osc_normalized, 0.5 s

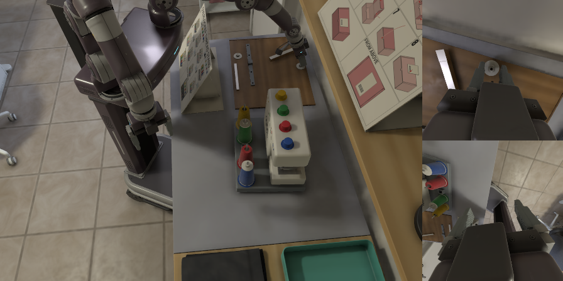R 275 -327 377, 0 0 -100, -64 -76 0, 94. L 569 496 48, 31 19 -93, 51 -86 0, 35. Base. Camera 696 -778 1226, -25 49 -83, 92 39 -5

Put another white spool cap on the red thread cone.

[0.000, 0.000, 0.000, 0.000, 0.000, 0.000, -1.00, 0.005, 0.005, -0.102, 0.000, 0.000, 0.000, 0.26, 0.000, 0.000, 0.000]
